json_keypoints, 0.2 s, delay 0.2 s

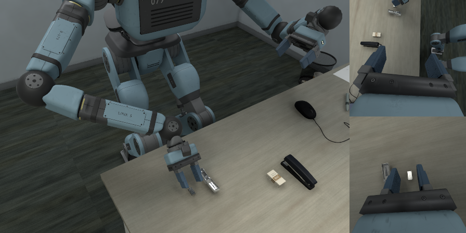R 679 -267 50, 80 -4 -60, -6 -100 0, 40. L 577 199 294, 1 -79 -61, -99 6 -9, 94. Camera 1046 -586 751, -61 42 -67, 54 84 3
{"right": {"points": [583.8, -261.4, 122.0, 681.1, -236.4, 49.9, 677.7, -296.7, 49.7]}, "left": {"points": [576.6, 294.2, 367.2, 520.6, 202.6, 289.0, 633.9, 195.5, 299.1]}}

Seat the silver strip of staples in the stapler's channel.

{"right": {"points": [585.0, -262.7, 116.4, 682.1, -237.3, 44.1, 679.0, -297.6, 44.0]}, "left": {"points": [576.7, 294.3, 367.0, 520.7, 202.7, 288.7, 634.0, 195.7, 298.9]}}
